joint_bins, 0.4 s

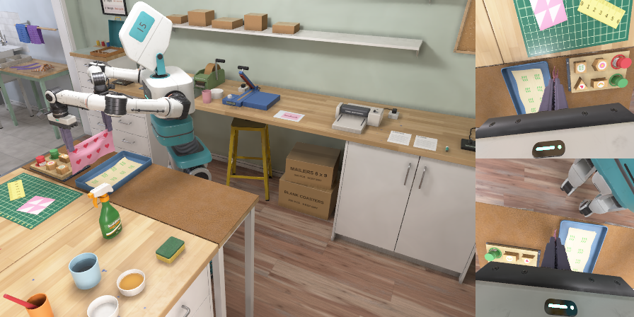R joints 103 18 -83 107 -76 97 53, 359 -21 1058, 0 0 -100, -61 79 0, 3. L joints 109 21 -103 70 -71 91 85, 549 124 1057, 0 0 -100, 61 -79 0, 3. Torso joints 385. Base. Camera 441 1772 1837, -35 -79 -50, -91 41 -2

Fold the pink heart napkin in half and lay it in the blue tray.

128 128 128 128 128 128 128 10 128 128 128 128 128 128 128 10 128 128 128 128
